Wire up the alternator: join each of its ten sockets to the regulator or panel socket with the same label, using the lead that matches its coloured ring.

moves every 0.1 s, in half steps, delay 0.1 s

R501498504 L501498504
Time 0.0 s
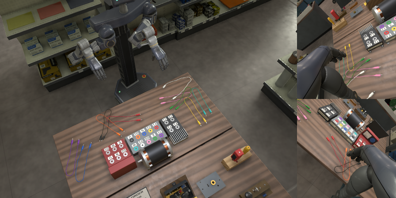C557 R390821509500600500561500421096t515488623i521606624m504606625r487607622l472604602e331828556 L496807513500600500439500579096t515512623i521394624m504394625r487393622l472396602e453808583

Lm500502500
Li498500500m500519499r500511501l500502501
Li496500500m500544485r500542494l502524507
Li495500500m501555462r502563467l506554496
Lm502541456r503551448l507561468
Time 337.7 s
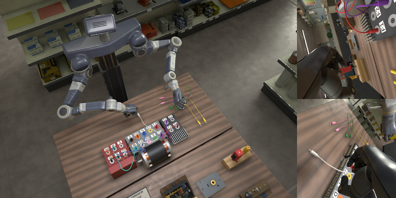C557 R452856442505600492583500556012t517528607i517566608m506544574r490540566l478539560e356814419 L550849453581553473531500595014t517474607i517433607m506457574r490460566l479461559e527813568

R538594541536500523500 L564496525500472500500e503502490
R528602526536500523500 L545496516500480500500e505498491
R516600514536500523500 L523496509
R509592507533500522500 L505498503500496500500
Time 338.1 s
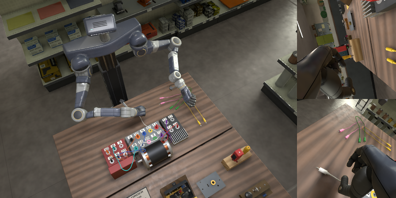C557 R460880451484596523583500556012t517528607i517566608m506544574r490540566l478539560e371825423 L564849459584553489512500599014t517474607i517433607m506457574r490460566l479461559e527813568

R506572501529500518500
R502552500520502513500
R500526500509502507500
R498508500
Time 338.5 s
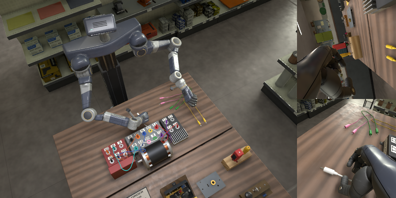C557 R461891452475589538583500556012t517528607i517566608m506544574r490540566l478539560e379831427 L564849459584553490512500599014t517474607i517433607m506457574r490460566l479461559e527813567

Re503494495
hold
hold
hold
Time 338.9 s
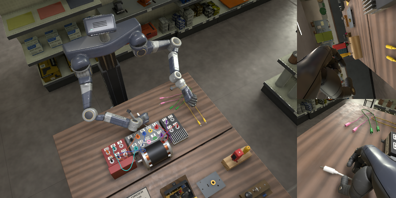C557 R461892452475589538583500556012t517528607i517566608m506544574r490540566l478539560e380830426 L564848459584553490512500599014t517474607i517433607m506457574r490460566l479461559e527813567

hold
L496498503
R496498499 L494498501
hold
hold
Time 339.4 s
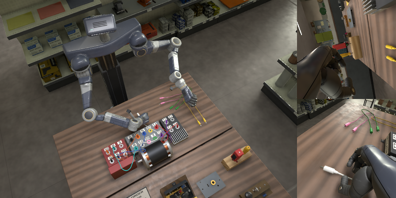C557 R461892451475589537583500556012t517528607i517566608m506544574r490540566l478539560e379830426 L564848459584553490512500599014t517474607i517433607m506457574r490460566l479461559e527813567

hold
R478504531t500502499i500498499
R461508556t500505498i501496498m500500498r500500498l501500498
R470518545t500502499i500498499m499500500r499500500l501500500 L496496503
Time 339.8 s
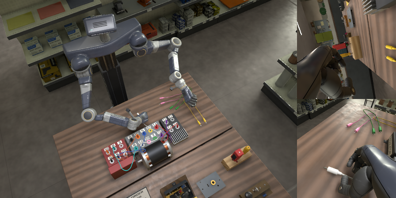C557 R457893457475589537583500556010t517530606i518565607m506544574r490540566l479539560e374832427 L564849459584553490512500599014t517474607i517433607m506457574r490460566l479461559e527813567

R488528516t500504499i500496499m500500498r500500498l500500498e497510508
R496532503t500498501i500501501m500500501r500500501l500500501e509506507
R500528500t500501501i500498501
R500518500t500502501i500497501
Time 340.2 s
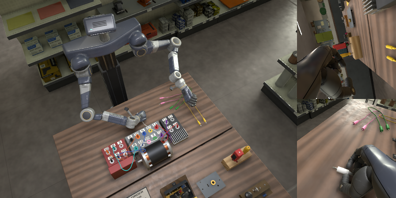C557 R456899459474589538583500556008t517531606i518563607m506543573r490540566l479539559e375835429 L564848459584553490512500599014t517474607i517433607m506457574r490460566l479461559e527813567

R498508500i500496501
R496502501t500504500i501495500
Ri501495500
Rt500498500i500499500
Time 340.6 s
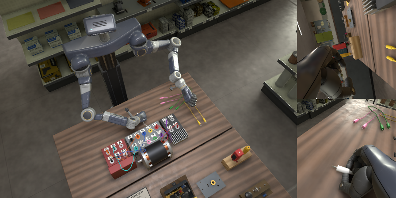C557 R456900459475589538583500556003t518534606i519559608m506544574r490540566l479539560e375835430 L564848459584553490512500599014t517474607i517433607m506457574r490460566l479461559e527813567

Rt500503498i500495498m500500499r500500499l500500499
Rt501509496i502491495m500500497r500500497l500500497
Rt501513494i502488494
Rm500500497r500500497l501500497
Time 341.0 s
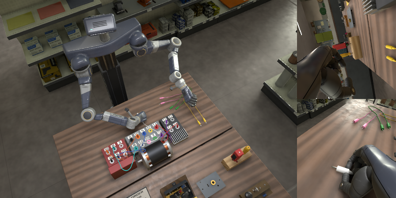C557 R456900459475589538583500556001t518534606i519557607m506544571r490540564l479539557e375835430 L564848459584553490512500599014t517474607i517433607m506457574r490460566l479461559e527813567

R496500501m500500497r500500497l501501498
R496496501t501512494m500500497l501501498
R498482498i502489494m500500497r500500497l500500498
R500464498t501510495i502490495m500500497l500500498
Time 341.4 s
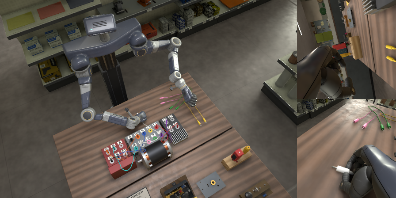C557 R456899459475589537583500556000t518535606i518557607m506544568r490540561l479540555e374835429 L564848459584553490512500599014t517474607i517433607m506457574r490460566l479461559e527813567

R502442498495502497500t500506497i501493497m500500497r500501497l500500498
R501422496491504493500t500505498i501495498m500500497r500501497l500501498e478466475
R501398496484506490500m500500497l500501498e473452467
R501382496480506487500i501494497m500501498r500501498e473444465
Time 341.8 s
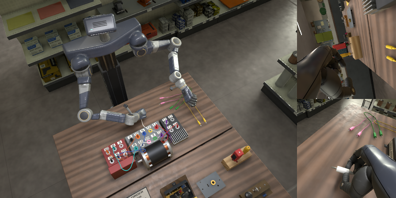C557 R457882458480593532585500553001t517534606i518557608m506544564r490541557l478541552e370828424 L564848459584553490512500599014t517474607i517433607m506457574r490460566l479461559e527813567

R503376495478504485500t501507497i501493496l500501499e479440467
R503376495476502485500t501508496i501492496r499502499e488436469
R505376495476502485500t501510495i502491495e496430472
R507376493478502485500t501511494i502490494e501428476
